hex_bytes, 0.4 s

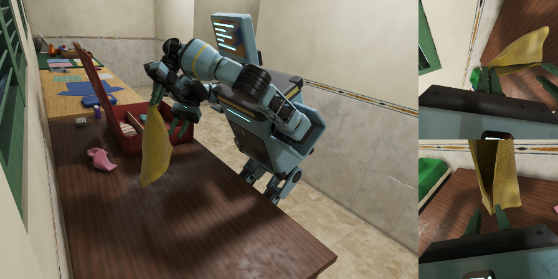R -103 405 838, -35 59 -73, -90 0 43, 31. L -163 269 778, -24 69 -68, 52 68 52, 4. Base. Camera 654, 3 45 89, 100 -6 0

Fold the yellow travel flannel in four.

800800800800800800B73800800800800800800F99800800800
